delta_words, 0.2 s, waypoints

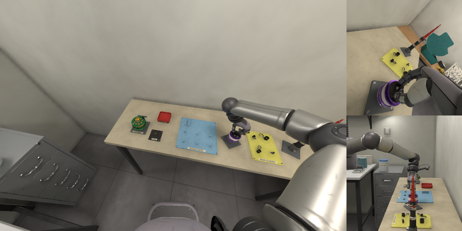R 343 523 342, 1 100 1, 95 -1 -32, 22, tips 10 23 104, 20 55 105, 7 59 107, -8 33 56. Base. Camera 622, 0 75 66, 100 0 0

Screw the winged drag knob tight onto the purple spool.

R left 2 up 3 near 4 tipnear 1 close 4t513499500i500503500m496489493r500500499 B500500500
